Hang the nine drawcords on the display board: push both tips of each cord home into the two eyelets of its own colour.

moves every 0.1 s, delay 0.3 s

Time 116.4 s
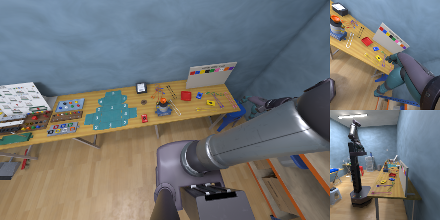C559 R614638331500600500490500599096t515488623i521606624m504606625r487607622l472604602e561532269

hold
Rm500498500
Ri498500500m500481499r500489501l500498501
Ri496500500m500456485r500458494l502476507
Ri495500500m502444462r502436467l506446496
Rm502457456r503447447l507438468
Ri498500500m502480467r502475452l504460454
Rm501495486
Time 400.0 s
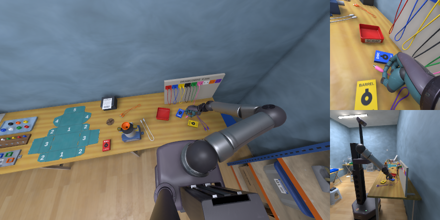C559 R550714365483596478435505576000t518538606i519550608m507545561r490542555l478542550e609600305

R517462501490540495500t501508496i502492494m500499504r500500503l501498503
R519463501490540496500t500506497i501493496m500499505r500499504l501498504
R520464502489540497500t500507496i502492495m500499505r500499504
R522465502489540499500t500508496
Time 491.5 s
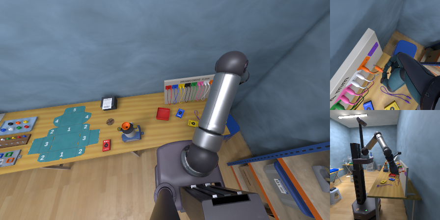C559 R602670401437575520576556532000t518538607i520550608m507545563r490543555l478542551e557565334

hold
hold
hold
hold
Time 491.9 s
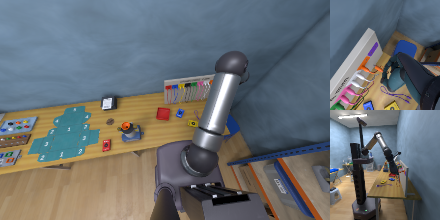C559 R602670401437575520576556532000t518538607i520550608m507545563r490543555l478542551e557565334

hold
hold
hold
hold
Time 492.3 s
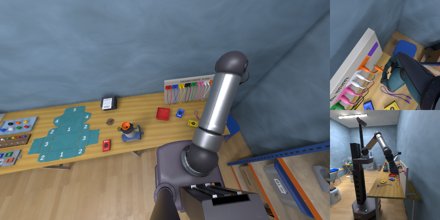C559 R602670401437575520576556532000t518538607i520550608m507545563r490543555l478542551e557565334

hold
hold
hold
R499500505503500501500
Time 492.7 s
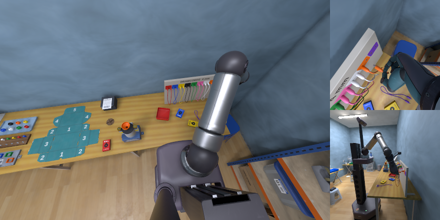C559 R602670401437575520576556532000t518538607i520550608m507545563r490543555l478542551e557565334

R499500511506501501500
R499500514506501501500e504505502
R499500513505501501500e501506504
R499499511e499506505
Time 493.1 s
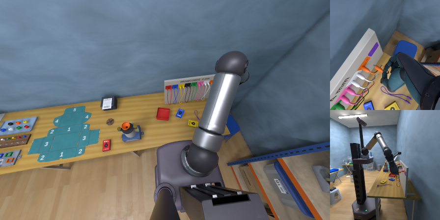C559 R601670403436574522576556533000t518538607i520550608m507545563r490543555l478542551e558566334

R498499509e499506504
R498499507
R498499506
R498499507500501499500
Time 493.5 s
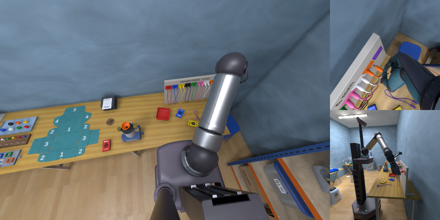C559 R601670407436572525576555535000t518538607i520550608m507545563r490543555l478542551e558567335

R498499508499502499500
R497499510498503499500t502518489i504484487
R496498511498503500500t503520486i505481484
R495498512497503500500t503523484i505479482
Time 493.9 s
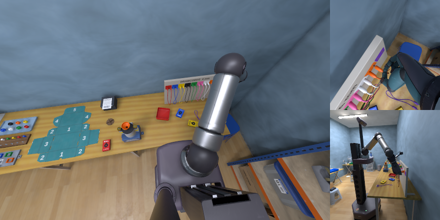C559 R601670409436573526576555534000t518538607i520550608m507545563r490543555l478542551e557568336

R494497513498503500500t504526481i506477479
R494498511t505528478i507476476
R493498509t505530475i507474473
R495498506501499500500
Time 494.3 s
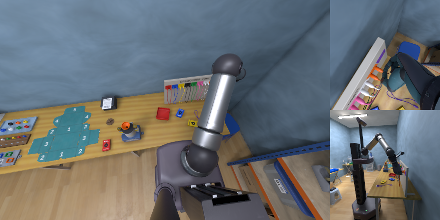C559 R601670411437574525578556530000t518538606i519549608m507545563r490543555l478542551e555570339

R497498503502498500500i507474474
R498499502502497500500
R498499503502498500500
hold
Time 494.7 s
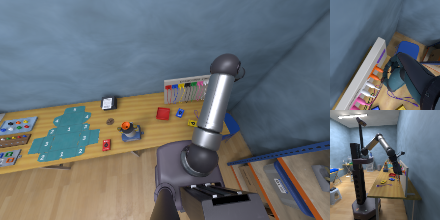C559 R600670411438574526578556529000t517539606i519550607m507545563r490543555l478542551e555570339

hold
hold
hold
R498499502
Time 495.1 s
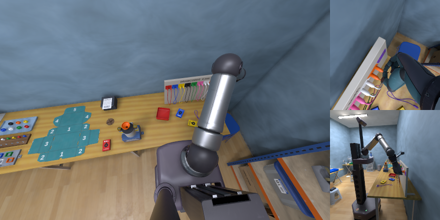C559 R601670411437573526577555531000t517540606i519550608m507545563r490543555l478542551e556569338

Rt504523481i505479480m500499502r500499502l500499501
R498499501t502508494i502495493m500498506r500498506l501498504
R499498500t500494500i498511500m499499507r501496507l501499505
R502495498t500490501i498515500m499499509r500498507l501498507
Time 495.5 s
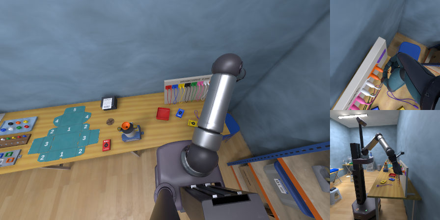C559 R601670411437573526577555531000t517539606i519550608m507545563r490543556l478542551e556569338

R507490495t499488503i498515501
R513486485498501500500t500492501i499508501r500501503
R516483474497503499500t500498500i500501501m500500502r500500502l500500502
R518484459494506498500t500501499i500498500
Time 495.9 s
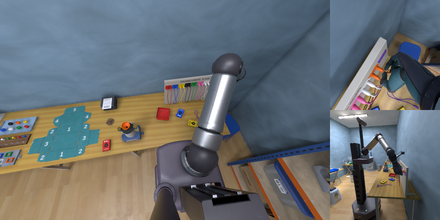C559 R601669410437573526577555532008t518531607i518564607m506543573r490540564l479539558e556569336

R518485447492508497500r500500501
R516489445491509498500
R513491452492508498500
R509494466494505499500
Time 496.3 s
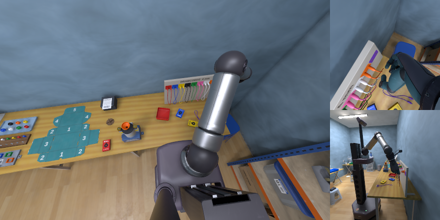C559 R607664400440576525580555525010t517529606i517565608m506543574r490540566l479539560e556563333

R506496479496503499500
hold
hold
hold
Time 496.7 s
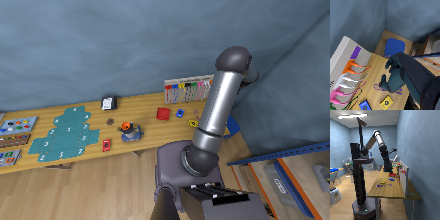C559 R610662388443578524582555515010t517529606i517565608m506543574r490540566l479539560e554559330

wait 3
R497503495500492499500
R494507490501484497500e504499498
R491511486501474496500e510497495
R489514483502467494500e514496492
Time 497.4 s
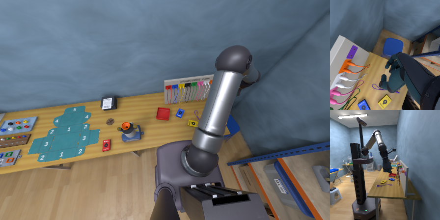C559 R611662387443579523582555515010t517529606i517565608m506543574r490540566l479539560e554558330

R489515482503463494500e518496489
R488516481504460494500e520497488
R488516481505460494500
R487516482506459495500
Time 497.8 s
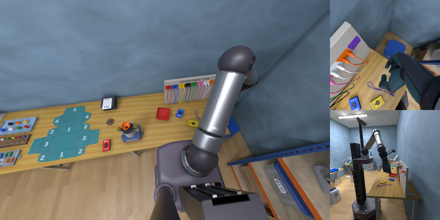C559 R608666382442581508577551537010t517529606i517565608m506543574r490540566l479539560e557557328

R487517482506459495500
R487516482507459496500
R487516482507459497500
R487516481507459498500
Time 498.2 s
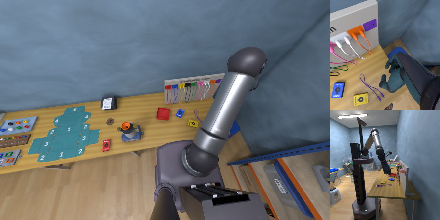C559 R605671376448585488557545569010t517529606i517565608m506543574r490540566l479539560e564557324

R487517481508459498500
R487517482508459499500
R487517482508459500500e520511496
R487516482508459501500
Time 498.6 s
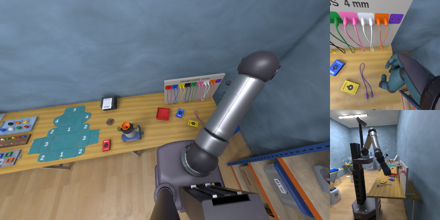C559 R601677370460588474522537590010t517529606i517565608m506543574r490540566l479539560e572558320

R487517482507459502500
R486517482507460502500
R487518482507460503500
R487519483507460504500
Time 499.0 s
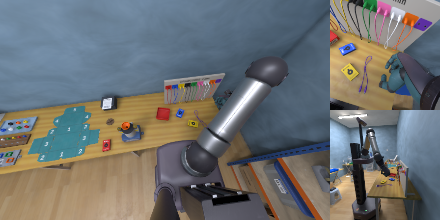C559 R597683364474590466480529593010t517529606i517565608m506543574r490540566l479539560e579562319

R488520483506459505500
R488520485506459505500
R489521485505459506500
R489522486504460506500
